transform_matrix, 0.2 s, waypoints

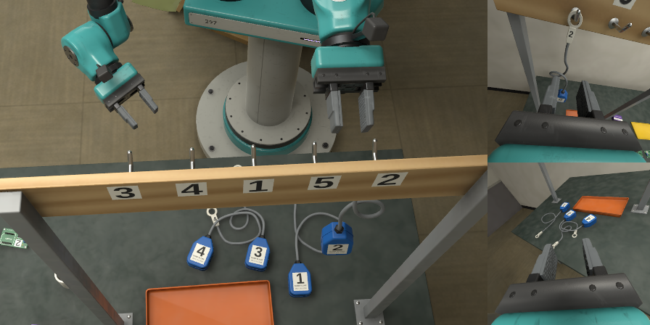R 565 -212 201, 55 78 -30, 79 -60 -10, 45. L 721 184 606, 95 24 -21, 25 -97 1, 31. Camera 1169 107 1379, -42 -7 -91, -20 98 2
right matrix: 0.260 0.792 0.552 0.565 0.185 -0.602 0.777 -0.212 0.948 -0.100 -0.303 0.201; gripper: 0.045
left matrix: 0.205 0.250 0.946 0.721 0.061 -0.968 0.243 0.184 0.977 0.008 -0.214 0.606; gripper: 0.031

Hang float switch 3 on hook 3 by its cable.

right matrix: 0.482 0.716 0.504 0.575 0.321 -0.680 0.659 -0.155 0.815 -0.156 -0.558 0.181
left matrix: 0.250 0.203 0.947 0.678 0.036 -0.979 0.200 0.171 0.968 -0.016 -0.252 0.594
